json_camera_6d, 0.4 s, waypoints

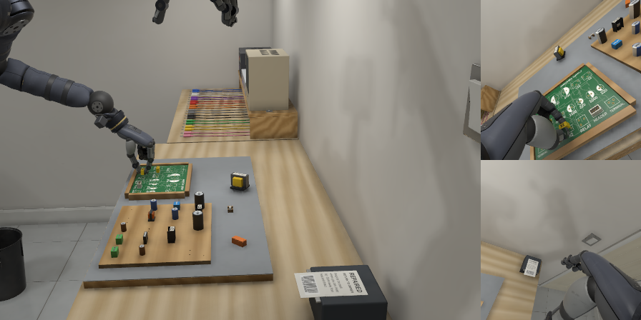R -71 -220 786, 2 94 34, 96 8 -26, 96, tips 15 -12 123, 21 106 124, 4 106 125, -13 107 122, -28 104 102. L -286 27 1503, 1 94 33, -100 3 -4, 0, tips 15 -38 124, 16 -57 125, 7 -44 66, -10 -41 60, -21 -40 54. Camera 585, -2 -94 -34
{"right": {"position": [-0.071, -0.220, 0.786], "rotation": [0.268, -0.329, 0.905, 0.963, 0.075, -0.258], "gripper": 0.096, "thumb": [0.015, -0.012, 0.123], "index": [0.021, 0.106, 0.124], "middle": [0.004, 0.106, 0.125], "ring": [-0.013, 0.107, 0.122], "little": [-0.028, 0.104, 0.102]}, "left": {"position": [-0.286, 0.027, 1.503], "rotation": [0.047, 0.333, -0.942, -0.999, 0.029, -0.040], "gripper": 0.000, "thumb": [0.015, -0.038, 0.124], "index": [0.016, -0.057, 0.125], "middle": [0.007, -0.044, 0.066], "ring": [-0.010, -0.041, 0.060], "little": [-0.021, -0.040, 0.054]}}

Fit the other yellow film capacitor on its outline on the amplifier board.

{"right": {"position": [-0.071, -0.220, 0.786], "rotation": [0.268, -0.329, 0.906, 0.963, 0.075, -0.258], "gripper": 0.096, "thumb": [0.015, -0.012, 0.123], "index": [0.021, 0.106, 0.124], "middle": [0.004, 0.106, 0.125], "ring": [-0.013, 0.107, 0.122], "little": [-0.028, 0.104, 0.102]}, "left": {"position": [-0.286, 0.028, 1.505], "rotation": [0.049, 0.336, -0.941, -0.999, 0.029, -0.042], "gripper": 0.000, "thumb": [0.016, -0.043, 0.123], "index": [0.017, -0.052, 0.124], "middle": [0.007, -0.044, 0.066], "ring": [-0.010, -0.041, 0.059], "little": [-0.021, -0.040, 0.054]}}
